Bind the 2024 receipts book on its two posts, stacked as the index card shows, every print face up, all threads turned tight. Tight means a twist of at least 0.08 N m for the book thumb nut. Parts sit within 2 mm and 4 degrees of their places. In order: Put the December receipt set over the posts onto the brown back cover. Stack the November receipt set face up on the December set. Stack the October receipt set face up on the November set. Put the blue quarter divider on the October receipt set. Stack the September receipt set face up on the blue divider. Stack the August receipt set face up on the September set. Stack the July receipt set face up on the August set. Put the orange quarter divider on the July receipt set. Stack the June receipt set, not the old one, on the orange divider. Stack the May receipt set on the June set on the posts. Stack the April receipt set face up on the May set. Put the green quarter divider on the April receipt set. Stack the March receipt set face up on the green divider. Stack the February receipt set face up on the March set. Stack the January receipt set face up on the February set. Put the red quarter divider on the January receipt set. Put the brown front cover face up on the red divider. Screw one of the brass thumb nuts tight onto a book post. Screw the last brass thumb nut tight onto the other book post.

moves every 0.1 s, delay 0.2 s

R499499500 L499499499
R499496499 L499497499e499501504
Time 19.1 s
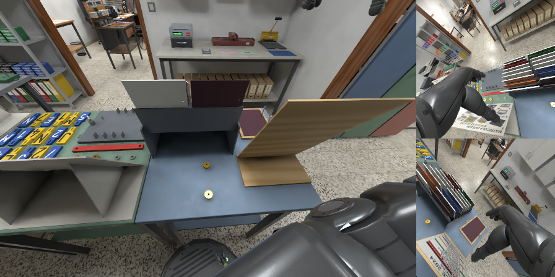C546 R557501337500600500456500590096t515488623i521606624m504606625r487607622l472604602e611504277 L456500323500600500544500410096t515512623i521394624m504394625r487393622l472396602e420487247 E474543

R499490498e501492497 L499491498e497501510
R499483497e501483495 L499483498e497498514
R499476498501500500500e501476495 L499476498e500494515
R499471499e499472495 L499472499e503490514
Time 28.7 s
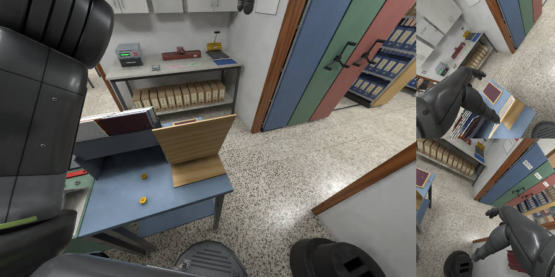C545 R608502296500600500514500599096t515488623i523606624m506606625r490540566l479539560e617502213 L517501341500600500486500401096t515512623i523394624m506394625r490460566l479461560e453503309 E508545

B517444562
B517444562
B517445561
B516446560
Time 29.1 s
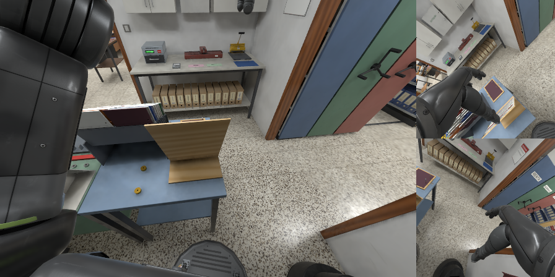C545 R608502296500600500514500599096t515488623i523606624m506606625r490540566l479539560e621502216 L517501341500600500486500401096t515512623i523394624m506394625r490460566l479461560e455503308 E508545

B515450556
B513454552
B512458547
B510464539
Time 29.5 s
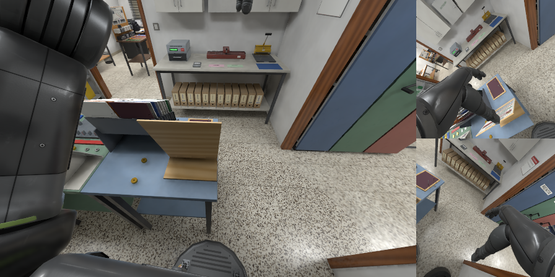C545 R608503296500600500514500599096t515488623i523606624m506606625r490540566l479539560e616502213 L516501341500600500486500401096t515512623i523394624m506394625r490460566l479461560e451503309 E508545

B508471532
B506478524
B504486515
B502493507
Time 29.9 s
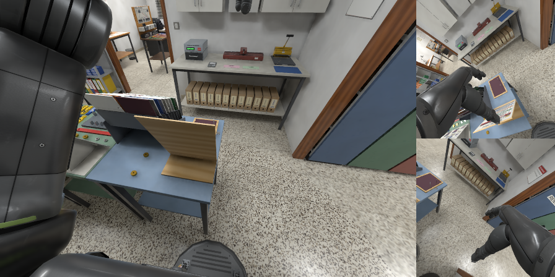C545 R607503296500600500514500599096t515488623i523606624m506606625r490540566l479539560e615502212 L516501341500600500486500401096t515512623i523394624m506394625r490460566l479461560e451503308 E508545

B502496504
B505491508
B511483514
B516476520
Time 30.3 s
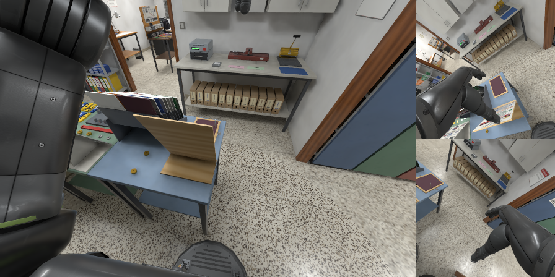C545 R607503296500600500514500599096t515488623i523606624m506606625r490540566l479539560e616502213 L516501341500600500486500401096t515512623i523394624m506394625r490460566l479461560e451503308 E508545

B520469526
B524462532
B529456537
B532453540
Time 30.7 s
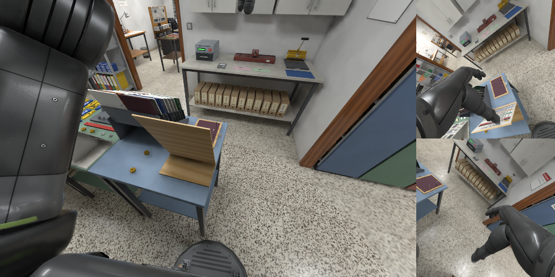C544 R609502296500600500514500599096t515488623i523606624m506606625r490540566l479539560e618502213 L517501341500600500486500401096t515512623i523394624m506394625r490460566l479461560e454503309 E508545

B534450543
B536447545
B538445548
B538444549
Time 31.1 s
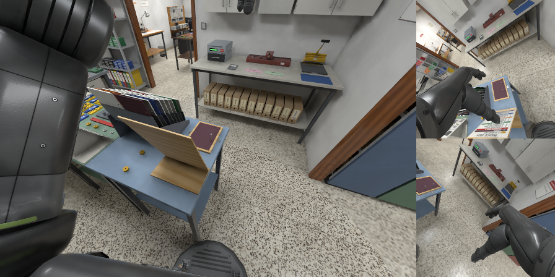C545 R608502296500600500514500599096t515488623i523606624m506606625r490540566l479539560e620502216 L517501341500600500486500401096t515512623i523394624m506394625r490460566l479461560e455503309 E508545

B538445547
B537445546
B536447545
B533450543
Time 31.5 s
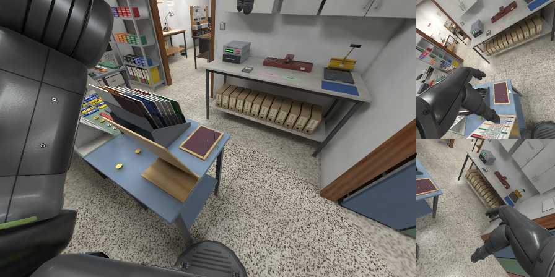C545 R608503296500600500514500599096t515488623i523606624m506606625r490540566l479539560e616502213 L517501341500600500486500401096t515512623i523394624m506394625r490460566l479461560e452503309 E508545

B530455539
B526461533
B523465529
B519471524
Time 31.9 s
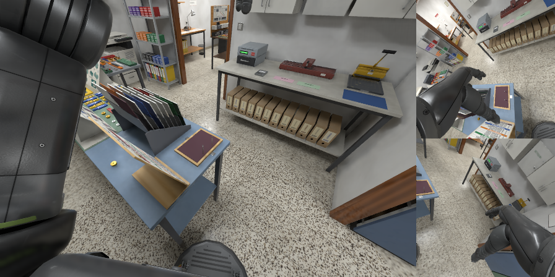C545 R608503296500600500514500599096t515488623i523606624m506606625r490540566l479539560e615502212 L516501341500600500486500401096t515512623i523394624m506394625r490460566l479461560e451503308 E508545

B514479518
B509487512
B504493506
hold
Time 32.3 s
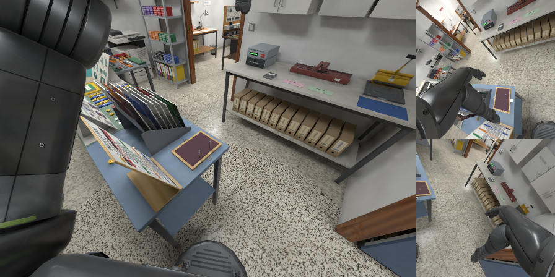C545 R607503296500600500514500599096t515488623i523606624m506606625r490540566l479539560e615502212 L516501341500600500486500401096t515512623i523394624m506394625r490460566l479461560e451503308 E508545

B500497503
B501494507
B502490511
B503487513
